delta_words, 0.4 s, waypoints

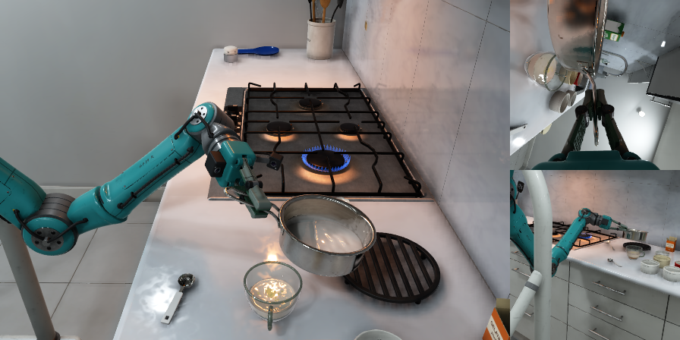R 7 398 569, 40 18 -90, 33 -94 -5, 5. Camera 1462, 0 50 86, 100 0 0

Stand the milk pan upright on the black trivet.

R right 103 down 27 away 47 tipnear 1 cw 5 tipright 7 close 4
